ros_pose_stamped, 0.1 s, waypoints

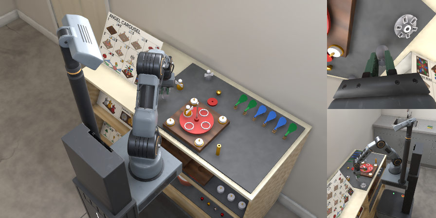R 436 246 105, 0 -1 -100, -61 79 -1, 19. Base. Camera -457 -639 1421, 46 46 -76, 69 -72 -2
pose: {position: {x: 0.4363, y: 0.2461, z: 0.1049}, orientation: {x: 0.324, y: -0.946, z: 0.004, w: 0.001}}
gripper: {position: 0.0194}
base: {forward: 0.0000, left: 0.0000, turn_left: 0.000}

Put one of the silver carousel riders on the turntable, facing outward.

pose: {position: {x: 0.3974, y: 0.2221, z: 0.1408}, orientation: {x: 0.265, y: -0.964, z: 0.004, w: 0.001}}
gripper: {position: 0.0145}
base: {forward: -0.0002, left: 0.0000, turn_left: 0.000}
